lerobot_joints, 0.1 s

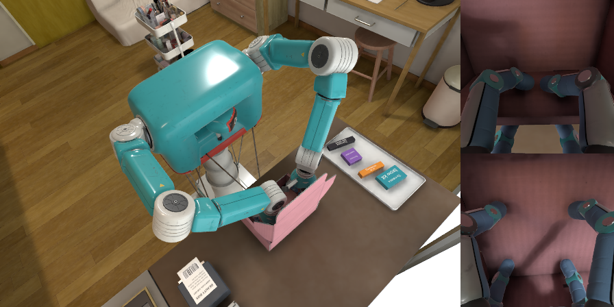R joints 100 27 -103 93 99 -61 36, 431 -45 790, -1 -1 -100, 71 70 -1, 83, tips 0 -48 123, 48 0 123, 0 48 123, -48 0 123. L joints 123 28 -137 108 125 -24 110, 416 111 794, 1 -9 -100, -72 -70 6, 13, tips 0 13 116, 14 0 118, 0 -13 118, -12 0 118. Torso joints 368. Base. Camera 692 -259 1739, -51 25 -82, 61 78 -14
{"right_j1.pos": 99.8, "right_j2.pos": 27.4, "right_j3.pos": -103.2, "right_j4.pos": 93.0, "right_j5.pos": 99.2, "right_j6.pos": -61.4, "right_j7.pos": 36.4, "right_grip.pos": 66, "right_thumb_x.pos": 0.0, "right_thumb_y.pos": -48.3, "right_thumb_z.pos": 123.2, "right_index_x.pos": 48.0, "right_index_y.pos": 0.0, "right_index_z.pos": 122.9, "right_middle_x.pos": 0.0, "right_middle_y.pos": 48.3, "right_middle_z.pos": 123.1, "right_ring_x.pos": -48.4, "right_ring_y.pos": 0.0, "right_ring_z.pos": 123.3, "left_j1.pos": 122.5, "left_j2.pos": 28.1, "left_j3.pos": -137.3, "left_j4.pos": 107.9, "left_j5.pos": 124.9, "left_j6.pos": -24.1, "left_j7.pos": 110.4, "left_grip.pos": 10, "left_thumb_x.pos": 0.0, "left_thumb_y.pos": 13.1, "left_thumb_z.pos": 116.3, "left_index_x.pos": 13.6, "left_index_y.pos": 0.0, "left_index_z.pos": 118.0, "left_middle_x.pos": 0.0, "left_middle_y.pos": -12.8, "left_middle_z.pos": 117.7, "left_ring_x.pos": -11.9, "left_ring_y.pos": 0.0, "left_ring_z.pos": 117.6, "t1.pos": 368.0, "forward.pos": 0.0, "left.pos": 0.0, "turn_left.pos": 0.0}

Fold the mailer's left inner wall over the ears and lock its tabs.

{"right_j1.pos": 99.8, "right_j2.pos": 27.4, "right_j3.pos": -103.2, "right_j4.pos": 92.8, "right_j5.pos": 99.2, "right_j6.pos": -61.4, "right_j7.pos": 36.3, "right_grip.pos": 66, "right_thumb_x.pos": 0.0, "right_thumb_y.pos": -48.1, "right_thumb_z.pos": 123.2, "right_index_x.pos": 48.1, "right_index_y.pos": 0.0, "right_index_z.pos": 122.9, "right_middle_x.pos": 0.0, "right_middle_y.pos": 47.7, "right_middle_z.pos": 122.7, "right_ring_x.pos": -48.1, "right_ring_y.pos": 0.0, "right_ring_z.pos": 123.4, "left_j1.pos": 122.1, "left_j2.pos": 28.0, "left_j3.pos": -137.4, "left_j4.pos": 107.6, "left_j5.pos": 124.8, "left_j6.pos": -23.8, "left_j7.pos": 110.3, "left_grip.pos": 0, "left_thumb_x.pos": 0.0, "left_thumb_y.pos": -2.9, "left_thumb_z.pos": 106.2, "left_index_x.pos": -15.4, "left_index_y.pos": 0.0, "left_index_z.pos": 93.9, "left_middle_x.pos": 0.0, "left_middle_y.pos": 15.1, "left_middle_z.pos": 93.8, "left_ring_x.pos": 15.0, "left_ring_y.pos": 0.0, "left_ring_z.pos": 94.6, "t1.pos": 367.9, "forward.pos": 0.7, "left.pos": -0.2, "turn_left.pos": 0.2}
